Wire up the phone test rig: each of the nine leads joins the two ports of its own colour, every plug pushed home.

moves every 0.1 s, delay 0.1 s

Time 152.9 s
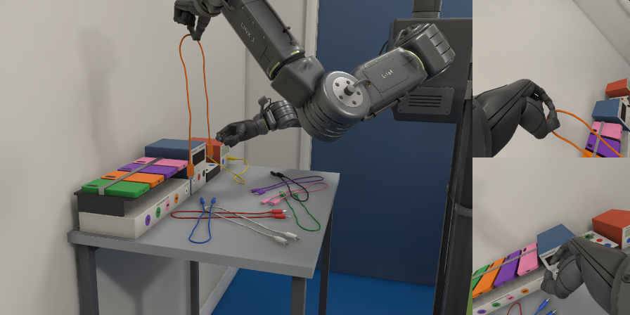C513 R489562577435546440434506575006t514526591i515553592m506537562r492534555l482533550e587548637 L474489510471582549541557429000t515468591i516457592m505463554r491464548l482465543e539518443

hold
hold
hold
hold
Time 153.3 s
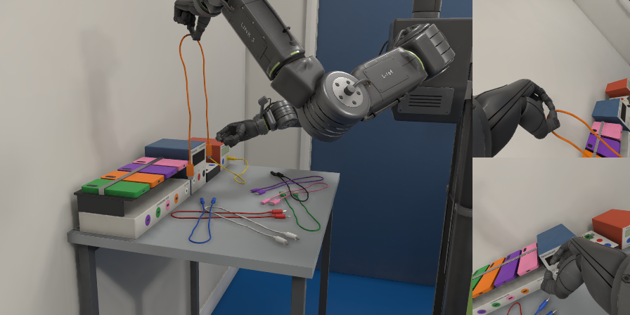C513 R489562577435546440434506575006t514526591i515553592m506537562r492534555l482533550e587548637 L474489510471582549541557429000t515468591i516457592m505463554r491464548l482465543e539518443

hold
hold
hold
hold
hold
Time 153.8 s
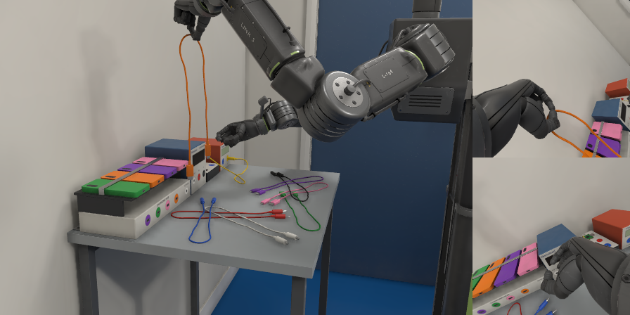C513 R489562577435546440434506575006t514526591i515553592m506537562r492534555l482533550e587548637 L474489510471582549541557429000t515468591i516457592m505463554r491464548l482465543e539518443

L497505502499499499500
L492514502497498498500
L483528504494496496500
L477541504492495495500
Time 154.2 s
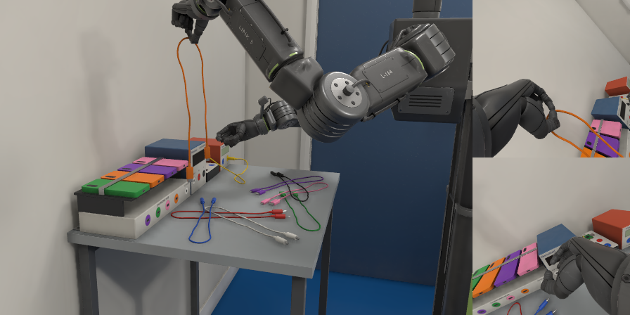C513 R489562577435546440434506575006t514526591i515553592m506537562r492534555l482533550e587548637 L471494510472584547544554428000t515468591i516457592m505463554r491464548l482465543e539519444

L476549503491494494500
L482552501491494495500
L494550498493495496500
L507548494495497497500
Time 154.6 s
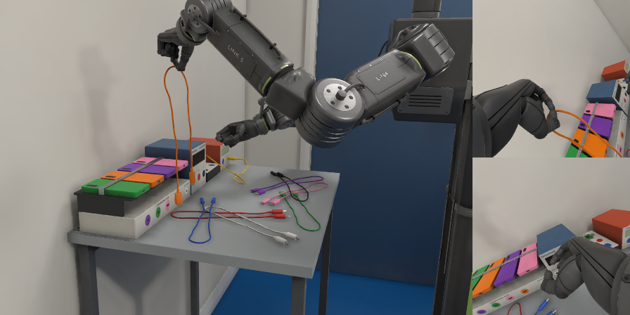C513 R489562577435546439434506575006t514526591i515553592m506537562r492534555l482533550e587548637 L464513510475590536552544427000t515468591i516457592m505463554r491464548l482465543e539523446

L521544488496498498500
L533541484496499498500
L543540480495500497500
L550540477494500496500e549487459
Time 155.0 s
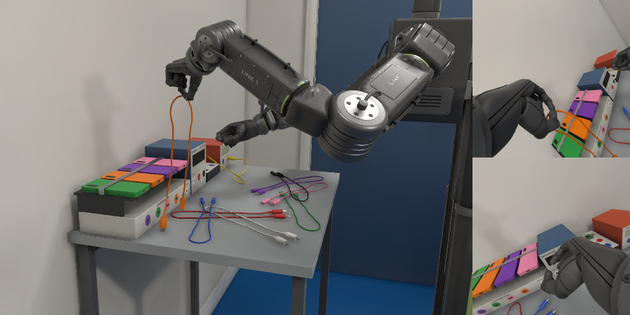C513 R489562577435546439434506575006t514526591i515553592m506537562r492534555l482533550e587548637 L473526505476592532554540426000t515468591i516457592m505463554r491464548l482465543e551526436

L554540475494500495500e553477458
L556539476493501494500e552479465
L556541478493501494500e551498478
L554544478492501494500
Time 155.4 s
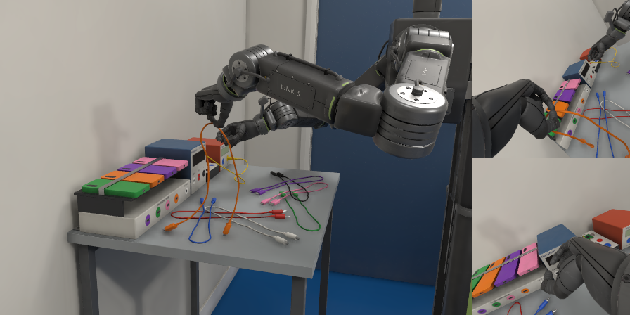C513 R489562577435546439434506575006t514526591i515553592m506537562r492534555l482533550e587548637 L493542495482595524556530423000t515468591i516457592m505463554r491464548l482465543e569521424

L552549477492501494500
L549552476491500493500
L548555477491500493500
L546556478491500493500
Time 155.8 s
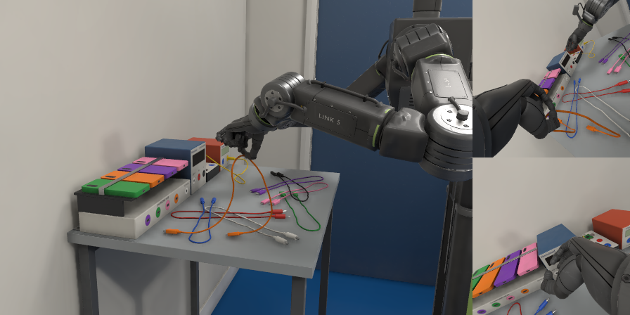C513 R489562577435546439434506575006t514526591i515553592m506537562r492534555l482533550e587548637 L507557488488598517557520421000t515468591i516457592m505463554r491464548l482465543e586531424

L544556479491500494500
L541556481492500494500
L536554483493500495500
L531552486495500496500
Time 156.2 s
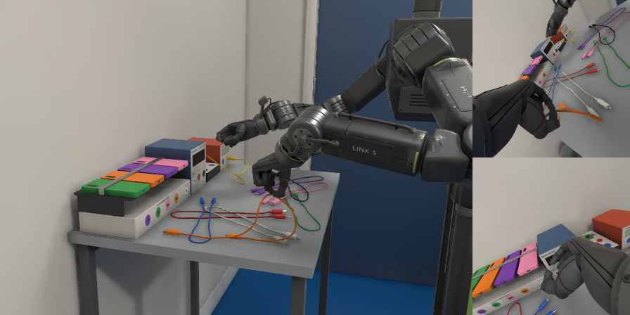C513 R489562577435546439434506575006t514526591i515553592m506537562r492534555l482533550e587548637 L522578481495600507558509419000t515468591i516457592m505463554r491464548l482465543e602536426

L526549488496500497500
L524547490497500498500
L520543491
L518539493498500499500
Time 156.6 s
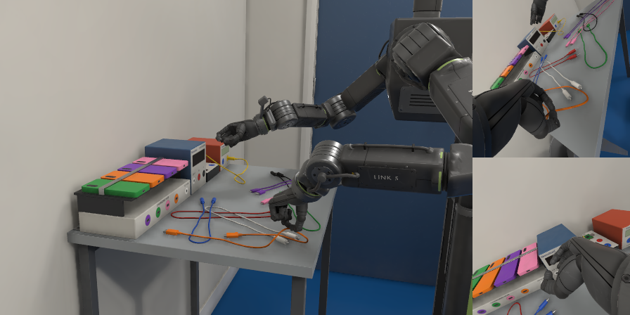C513 R489562577435546439434506575006t514526591i515553592m506537562r492534555l482533550e587548637 L529594477497600504559505419000t515468591i516457592m505463554r491464548l482465543e610538429

L514530494
L510520496
L506510498
hold
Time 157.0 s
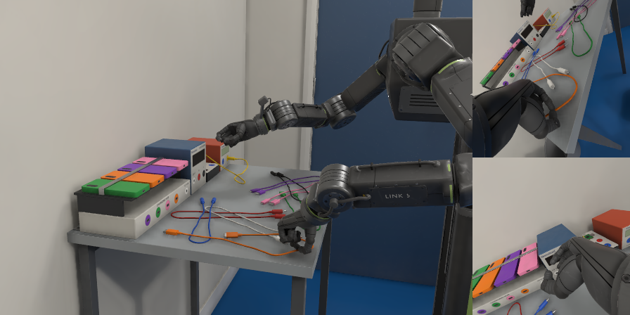C513 R489562577435546440434506575006t514526591i515553592m506537562r492534555l482533550e587548637 L532601475498600503559504419000t515468591i516457592m505463554r491464548l482465543e613539431

L502501501
hold
hold
hold
